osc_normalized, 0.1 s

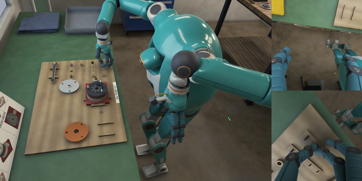R 345 -246 35, 1 0 -100, -72 70 -1, 7, tips 0 -7 146, 12 31 147, -12 3 144. L 233 399 265, 1 0 -100, 0 -100 0, 126, tips 0 75 145, 12 -74 147, -12 -74 147. Base. Camera 498 779 822, -25 -67 -69, -96 28 7

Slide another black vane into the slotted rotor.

[0.018, 0.044, 0.062, -0.001, 0.004, -0.004, 1.00, 0.000, 0.000, 0.000, 0.000, 0.000, 0.000, 0.000, 0.000, 0.000, 0.000, 0.000, 0.000, 0.000, 0.000, 0.000, -1.00, 0.000, 0.000, 0.000, 0.000, 0.000, 0.000, 0.000, 0.000, 0.000, 0.000, 0.000, 0.000]
